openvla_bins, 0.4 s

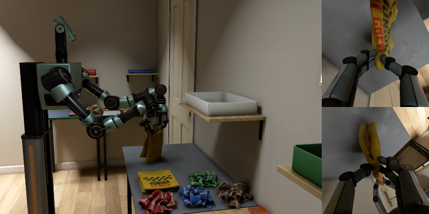R -60 146 1683, -2 72 69, -76 -46 46, 1, tips 0 -8 146, 12 12 146, -12 10 148. L 2 126 1788, 0 100 7, -86 -4 51, 2, tips 0 17 145, 12 -3 146, -12 -3 147. Base. Camera 1413, 1 -98 -18

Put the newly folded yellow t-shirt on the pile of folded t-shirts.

128 128 128 128 128 128 0 128 128 128 128 128 128 128 128 128 128 128 128 128 128 128 0 128 128 128 128 128 128 128 128 128 135 169 81
